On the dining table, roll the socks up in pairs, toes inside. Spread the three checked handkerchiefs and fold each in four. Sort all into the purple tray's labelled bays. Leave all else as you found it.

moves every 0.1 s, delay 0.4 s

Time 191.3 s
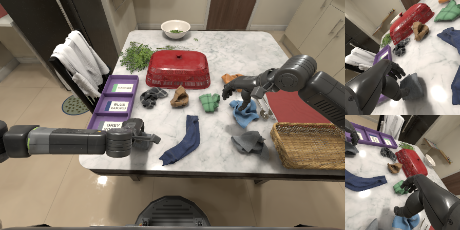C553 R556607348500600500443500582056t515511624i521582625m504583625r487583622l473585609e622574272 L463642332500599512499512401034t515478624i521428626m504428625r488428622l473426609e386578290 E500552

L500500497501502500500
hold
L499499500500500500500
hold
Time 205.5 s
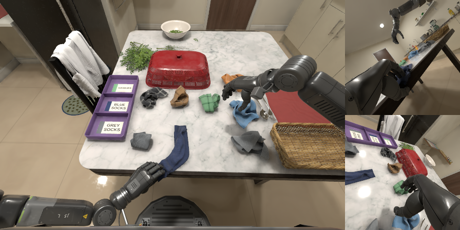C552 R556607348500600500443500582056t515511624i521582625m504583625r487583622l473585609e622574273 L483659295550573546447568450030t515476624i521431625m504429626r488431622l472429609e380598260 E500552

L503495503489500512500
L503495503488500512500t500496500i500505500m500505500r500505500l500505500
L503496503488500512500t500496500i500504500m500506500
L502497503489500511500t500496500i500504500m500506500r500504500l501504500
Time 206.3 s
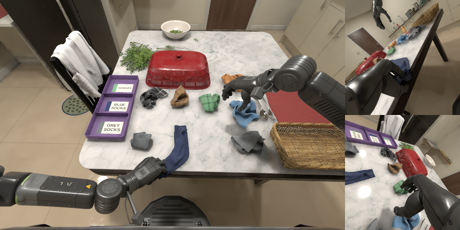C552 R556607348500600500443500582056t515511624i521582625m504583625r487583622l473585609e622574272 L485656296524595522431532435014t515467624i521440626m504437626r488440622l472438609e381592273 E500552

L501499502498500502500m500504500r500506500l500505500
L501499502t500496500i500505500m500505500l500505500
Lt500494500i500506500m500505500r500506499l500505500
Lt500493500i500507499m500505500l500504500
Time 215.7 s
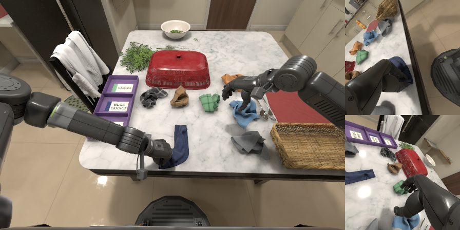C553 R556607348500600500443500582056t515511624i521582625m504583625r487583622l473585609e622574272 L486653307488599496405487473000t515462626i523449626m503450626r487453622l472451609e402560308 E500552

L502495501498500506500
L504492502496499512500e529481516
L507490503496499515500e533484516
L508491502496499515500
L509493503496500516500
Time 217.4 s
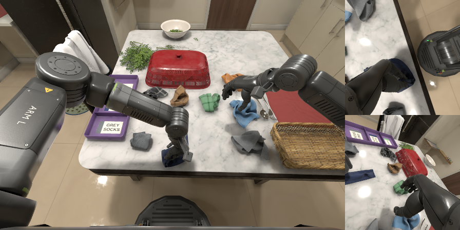C553 R555607348500600500443500582056t515511624i521582625m504583625r487583622l473585609e622574272 L495649310442579482424439477000t514461626i522449626m503450626r487453622l472451609e436556318 E500552

hold
L500499499501500496500e492506499
L501500500503500493500e481513497
L500500500503500491500
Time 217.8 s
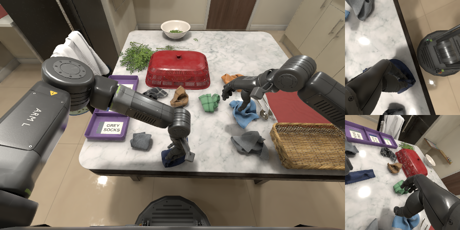C553 R555607348500600500443500582056t515511624i521582625m504583625r487583622l473585609e622574272 L495650310441579482425438478000t514461626i522449626m503450626r487453622l472451609e437558318 E500552

L499500500503500490500
L498501499504500487500
L497501498505500484500t505462482
L496500498506500482500t504470487i498516493m502507495r500498500l500498500
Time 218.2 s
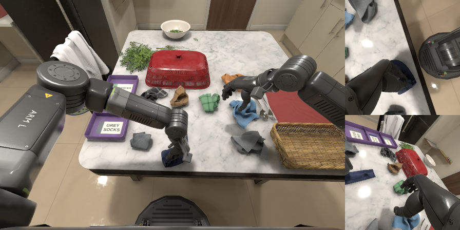C553 R555607348500600500443500582056t515511624i521582625m504583625r487583622l473585609e622574272 L496650311447583484420445476000t514461626i522449626m503450626r487453622l472451609e431561317 E500552

L496500498506500481500t502484494i499507497m501502497r500497500l500497500
L497501499505500481500t502500498i501497499m501495498r500490501l501494500
L497501498505500482500t503498499i503501500m500500499r500496500l500496500
L497500499505500484500t502503499i501495499m500495499r500493499l500493500
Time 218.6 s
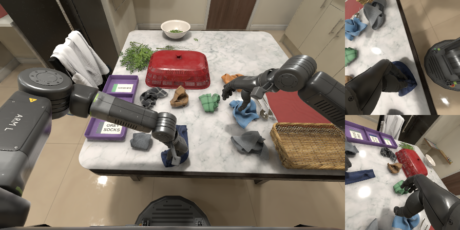C553 R555607348500600500443500582056t515511624i521582625m504583625r487583622l473585609e622574272 L496651311466594490410465473000t514461626i520448626m503450626r487452622l472451609e419564314 E500552

L498500499505500486500t501501499i501497498m500497499r500498499
L499500499504500486500t501505499i501492498m500493500r500494500l500494500
L500500499504500487500t501505499i500495499m500496500l500496500
Lt501505500i499498501l500497500
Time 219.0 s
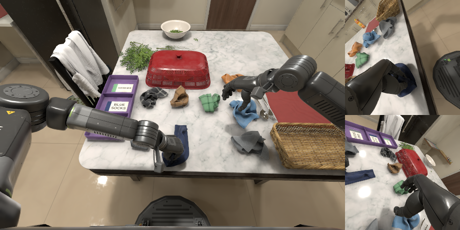C553 R556607348500600500443500582056t515511624i521582625m504583625r487583622l473585609e622574272 L496652311488599496405487472001t514462625i521445627m504446626r487446622l473445609e408568309 E500552

L499500499501500497500
hold
Lt500501500
hold
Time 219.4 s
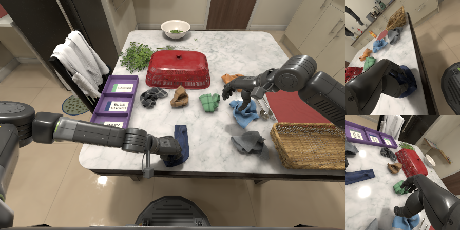C553 R556607348500600500443500582056t515511624i521582625m504583625r487583622l473585609e622574272 L497652311507600502404507472012t516467623i521439625m504440625r487440622l472438609e398576301 E500552

Lt499502501i500498500m500498501r500498500l500498500
L501499500500500499500
L502499501501499497500t499504500i500497500m500497500r500496500l500496500
L502499501501499496500t499503500
L501499500501500496500t499503500i500498500m500498500
L500498500501500497500t500503500i500497500m500497500r500498500l500498500
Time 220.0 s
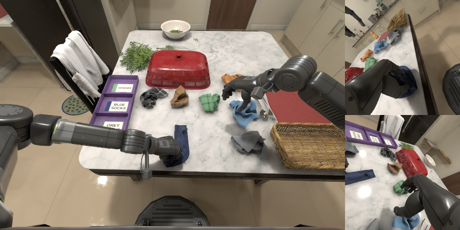C553 R556607348500600500443500582056t515511624i521582625m504583625r487583622l473585609e622574272 L497652311508600502404508472014t516469624i521439625m504439625r487439622l472437609e397576300 E500552

L499498500502500496500i500498500m500498500l500499500
L499498499503500492500t500501500m500499500
L497499498504500487500t500498500i500501500m500501500r500501500
L496498498504500485500t500496500i500502500r500506500l500505500
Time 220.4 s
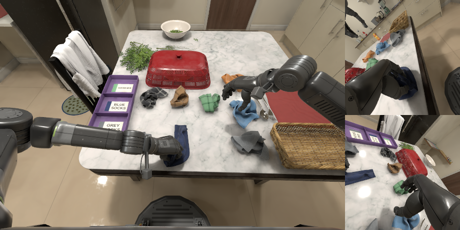C553 R556607348500600500443500582056t515511624i521582625m504583625r487583622l473585609e622574272 L498652311513599504405513471022t515473624i521436625m504436625r487435622l472433609e396578299 E500552

L494498499505500484500t500498500r500501500l500501500
L495498499505500485500t500497500r500503500l500503500
L495499498505500485500t501492498i500504499m500502499r500504500l500504500
L495500498504500489500t500497500i500502500m500503500r500501500l500501500
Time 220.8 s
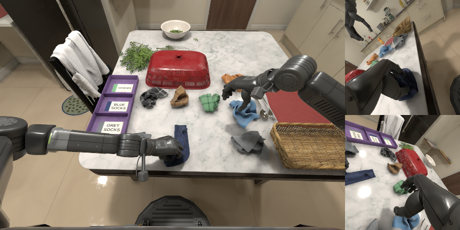C553 R556607348500600500443500582056t515511624i521582625m504583625r487583622l473585609e622574272 L498652311525596508408526472023t515473624i521435625m504435625r487435622l472433609e390583291 E500552

L495501499502500493500t500495499i500503499m500502500r500503500l500503500
L496500499501500495500t499503501i500500501m500500501r500499500l501500500
L496501499501500496500t499500500i500501500r500502500l500502500
L496501499501500497500t501491497i500505498m500503499r500503500l500503500
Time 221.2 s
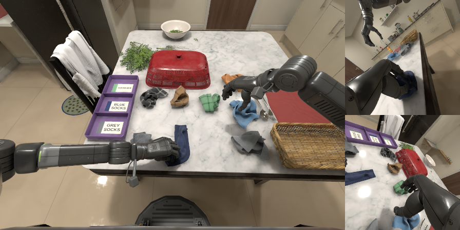C552 R556607348500600500443500582056t515511624i521582625m504583625r487583622l473585609e622574272 L497651311543589513414545474017t515469624i521437625m504436625r487439622l472437609e386589282 E500552

L497501498501500497500t500497501i500504500m500505500r500502500l500502500
L500500499499500502500t500499501m500505500
L501499500497500509500t500501501i500499501m500501500r500502500l500502500
L502498501496500514500t501488496i500506498m500504499r500505500l500505500
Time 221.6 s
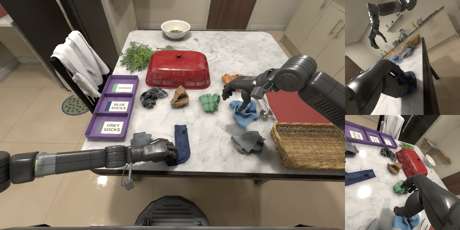C553 R556607348500600500443500582056t515511624i521582625m504583625r487583622l473585609e622574272 L495651311550585515418552475014t515467624i521439625m504437625r487440622l473438609e384591277 E500552

L502499500495500515500t500497500i500504500m500504500r500503500l500503500
L502500500495500515500m500504500r500506499l500506500
L501500500496500514500t500505501i500498500m500504500r500506500l500506500
L500500500497500510500m500505500r500506500l500506500
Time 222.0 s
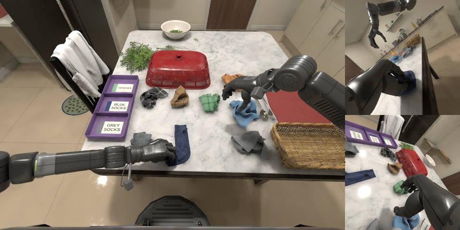C552 R556607348500600500443500582056t515511624i521582625m504583625r487583622l473585609e622574272 L495652311547587514417549475006t515463624i521443625m504442625r487443622l472441609e384590279 E500552

Lt500502500i500498500m500505500
Lm500505500
Lt500494498i500503499m500501499r500499500l501499500
Lt502481494i499510497m501504498
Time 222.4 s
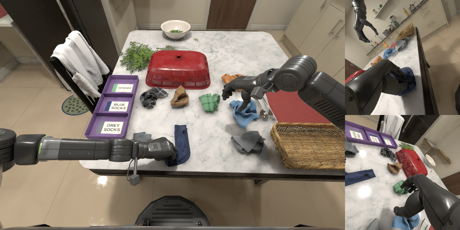C553 R556607348500600500443500582056t515511624i521582625m504583625r487583622l473585609e622574272 L495652311528596508409530472002t515462624i521445626m504446625r487449622l472448610e388582290 E500552

Lt500495500i500505500m500503500r500501500l500501500
Lt499503501m500501500
Lt500490497i500505498m500505498
Lt502475490i499512495m501509495
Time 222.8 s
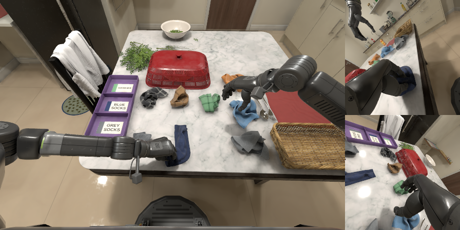C553 R556607348500600500443500582056t515511624i521582625m504583625r487583622l473585609e622574272 L495652311524597507408525472001t516463624i521444625m504450625r487452622l473450610e390581292 E500552

Lt504466484i499516492m501511494
hold
hold
Li491514494m503510495
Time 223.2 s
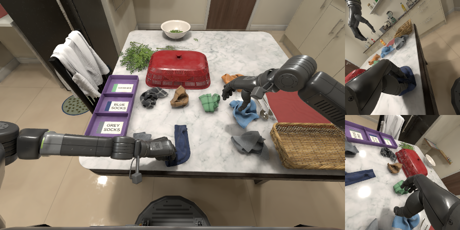C553 R556607348500600500443500582056t515511624i521582625m504583625r487583622l473585609e622574272 L495652311525597507408526472000t516462624i521447625m504450626r487453622l472452610e389581292 E500552

hold
hold
Li496519491
hold
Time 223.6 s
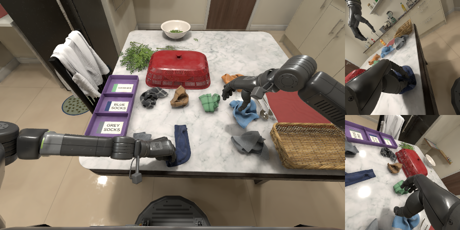C553 R556607348500600500443500582056t515511624i521582625m504583625r487583622l473585609e622574272 L495652311525597507408526472000t517457623i529448625m502452625r487453622l472452610e389581292 E500552

hold
hold
L503499500t502473486i494518492l500499500
L506499501t501481491i494514494m503506496r500497500l500497500
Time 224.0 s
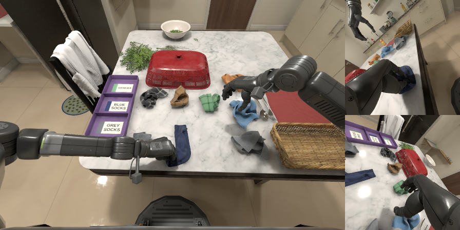C553 R556607348500600500443500582056t515511624i521582625m504583625r487583622l473585609e622574272 L495652311525597507408526472000t516456623i524444626m502451626r487453622l472452610e389581292 E500552

L506499502t500499499i497503498m502496499r500493500l499491501
L505499502t500505501i500502499m501496499r500493500l500494500
L504499501501500500500t499512502i500498499m501489500r500490500l500490500
L503498500t499509502i500501499m501495499r500495500l501495499
